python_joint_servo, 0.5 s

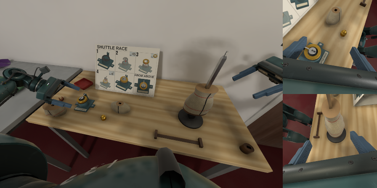R joints 76 55 -56 65 -55 106 -81, 493 -312 241, -17 75 -64, 98 21 -1, 97. L joints -4 70 12 86 -59 85 -81, 409 427 121, 26 -75 -61, -95 -30 -3, 110. Torso joints 312. Base. Head 11 43. Camera 111 16 486, 72 14 -68, 20 -98 0
right.servo_j([1.328, 0.963, -0.971, 1.136, -0.961, 1.857, -1.409])
right.gripper.move(0.097)
left.servo_j([-0.068, 1.221, 0.212, 1.496, -1.035, 1.488, -1.412])
left.gripper.move(0.110)
torso.move(0.312)
base.move(0.000, 0.000, 0.000)
head.move(0.199, 0.750)

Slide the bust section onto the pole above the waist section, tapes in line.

left.servo_j([0.414, 1.264, -0.146, 0.963, -1.209, 1.878, -1.808])
